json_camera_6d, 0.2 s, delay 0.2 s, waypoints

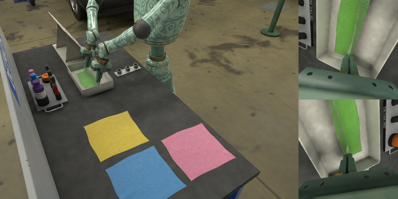R -421 -230 1542, -31 83 46, -79 3 -61, 3. L -316 -119 1413, -31 84 46, 79 -4 61, 2. Base. Camera 885, 0 -76 -65
{"right": {"position": [-0.421, -0.230, 1.542], "rotation": [0.522, 0.551, -0.652, -0.794, 0.035, -0.607], "gripper": 0.003}, "left": {"position": [-0.316, -0.119, 1.413], "rotation": [-0.527, -0.548, 0.650, 0.793, -0.041, 0.608], "gripper": 0.002}, "base": [0.000, 0.000, 0.000]}

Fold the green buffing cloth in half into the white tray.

{"right": {"position": [-0.401, -0.221, 1.566], "rotation": [0.521, 0.549, -0.654, -0.782, -0.002, -0.624], "gripper": 0.005}, "left": {"position": [-0.297, -0.110, 1.436], "rotation": [-0.527, -0.548, 0.650, 0.792, -0.039, 0.609], "gripper": 0.000}, "base": [0.000, -0.001, 0.000]}
